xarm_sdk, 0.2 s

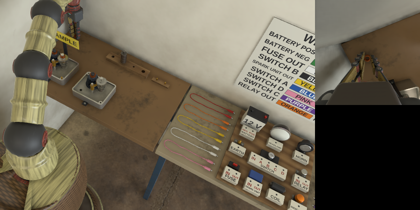R 726 397 37, 0 -1 -100, -24 -97 1, 19. Base. Camera -192 -467 1169, 56 18 -81, 50 -85 16
arm.set_servo_cartesian([726.4, 397.5, 37.3, 179.6, 0.0, -14.0])
arm.set_gripper_position(124)
base.move(0.0, 0.0, 0.0)

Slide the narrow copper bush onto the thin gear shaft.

arm.set_servo_cartesian([716.1, 359.3, 66.2, 179.6, 0.1, -13.0])
arm.set_gripper_position(0)
base.move(0.1, 0.0, 0.0)
